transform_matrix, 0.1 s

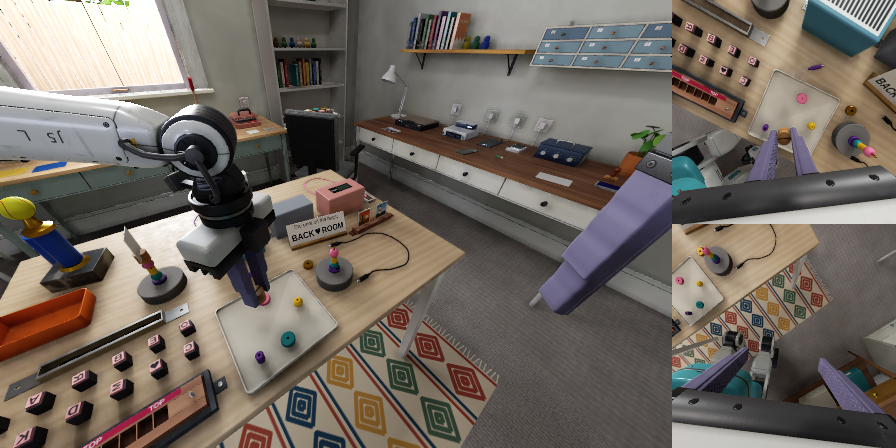R 287 -237 310, 0 0 -100, 0 -100 0, 128. L 375 172 138, -1 0 -100, 98 -22 -1, 23. Base. Head 6 38. Camera 156 9 473, 78 8 -62, 11 -99 0
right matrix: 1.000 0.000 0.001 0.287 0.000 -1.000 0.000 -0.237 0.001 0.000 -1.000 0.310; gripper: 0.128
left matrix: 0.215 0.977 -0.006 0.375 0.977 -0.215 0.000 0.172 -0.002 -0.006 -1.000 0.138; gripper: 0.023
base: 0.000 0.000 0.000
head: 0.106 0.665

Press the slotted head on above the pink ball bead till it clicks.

left matrix: 0.050 0.999 -0.002 0.398 0.999 -0.050 0.000 0.156 0.000 -0.002 -1.000 0.148; gripper: 0.000
